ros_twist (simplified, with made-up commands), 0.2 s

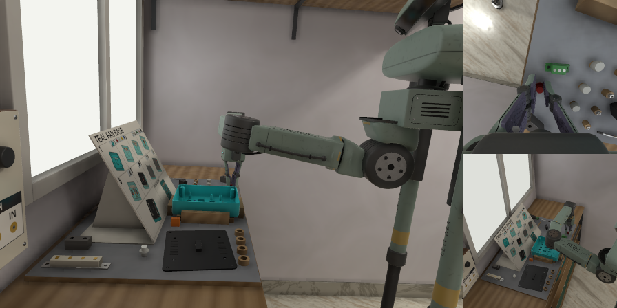R 661 -364 804, 1 0 -100, 88 47 1, 13. Base. Camera 462 802 1144, 17 -97 -19, -98 -18 6

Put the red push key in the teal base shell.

twist: {linear: {x: 0.000, y: 0.000, z: 0.000}, angular: {x: 0.00, y: 0.00, z: 0.00}}
gripper: {position: 0.005}
cmd_vel: {linear: {x: 0.000, y: 0.000}, angular: {z: 0.00}}
